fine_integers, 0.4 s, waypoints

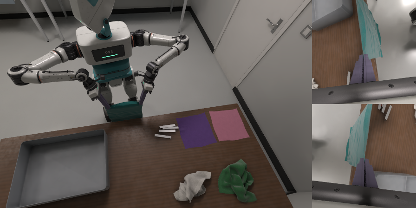R 424 -105 986, 40 28 -87, 91 -15 38, 2. L 460 111 985, 29 -40 -87, -91 15 -37, 2. Base. Camera 986 -40 1888, -46 23 -86, 35 93 6
42410,-10511,98611,21991,20059,7783,179,46013,11073,98536,18735,-23712,7912,178,0,0,0

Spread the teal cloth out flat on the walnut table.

42511,-10521,98612,22005,20056,7752,302,46068,11102,98508,18748,-23715,7884,302,5304,0,-10
